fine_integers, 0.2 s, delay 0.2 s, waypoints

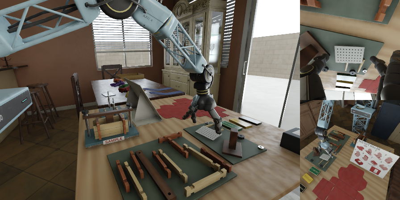R 953 -21 78, 19 3 -98, -16 99 0, 125, tips 0 -76 176, 30 123 159, 0 73 179, -30 123 159. Base. Camera 411 -574 439, 37 88 -29, 92 -40 -4
95347,-2092,7783,-2346,29347,226,12517,0,-7552,17610,3034,12259,15893,0,7295,17852,-3034,12274,15881,0,0,0

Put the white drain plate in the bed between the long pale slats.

96910,-2072,5440,-2243,29429,192,12526,0,-7627,17576,3034,12499,15660,0,7334,17845,-3034,12477,15691,7,0,0
